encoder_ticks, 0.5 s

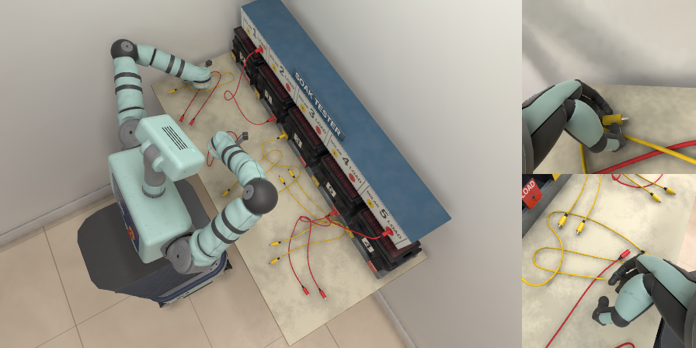R joints 150 36 -104 119 -92 76 9, 425 35 101, 38 50 -78, -9 -82 -57, 12, tips 14 22 90, 14 57 91, 5 36 62. L joints 121 101 -126 117 -149 116 -36, 427 524 1, 27 28 -92, 72 -70 0, 8, tips 14 -21 90, 16 -48 92, 6 -36 62. Torso joints 110. Base. Camera 207 -456 1265, 20 32 -93, 87 -49 2
3755,2458,859,3402,1004,2913,2150,12,14,22,90,14,57,91,5,36,62,3428,3196,613,3378,358,3373,1639,8,14,-21,90,16,-48,92,6,-36,62,110,0,0,2048

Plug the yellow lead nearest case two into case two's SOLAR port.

3755,2458,859,3402,1004,2913,2151,13,14,21,90,14,57,91,5,36,62,3440,3203,616,3379,355,3388,1620,0,17,-42,80,20,-28,78,6,-36,60,110,0,0,2048
